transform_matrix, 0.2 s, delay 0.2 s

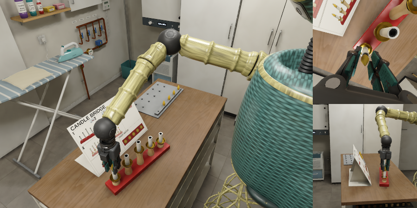R 623 309 152, 0 1 -100, -98 -20 0, 28. Base. Camera 142 716 947, 42 -69 -60, -86 -51 -1
matrix: 0.200 -0.980 -0.001 0.623 -0.980 -0.200 0.008 0.309 -0.008 0.000 -1.000 0.152; gripper: 0.028
base: 0.000 0.000 0.000

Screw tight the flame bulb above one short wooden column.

matrix: 0.875 -0.483 -0.002 0.623 -0.483 -0.875 0.010 0.309 -0.007 -0.008 -1.000 0.151
